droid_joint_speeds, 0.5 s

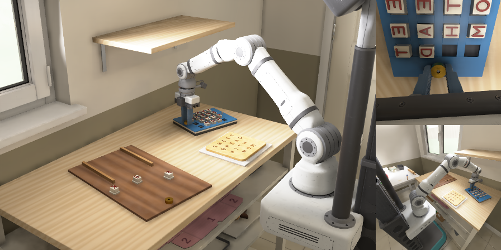R joints 15 48 72 1 60 89, 696 -173 39, -1 1 -100, -97 25 1, 24. Torso joints 405. Base. Camera -370 1370 834, 52 -76 -40, -82 -57 0

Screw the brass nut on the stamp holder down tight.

[0.00, 0.00, 0.00, 0.00, 0.00, 0.01, 0.64, 0.000, 0.000, 0.000, 0.000]
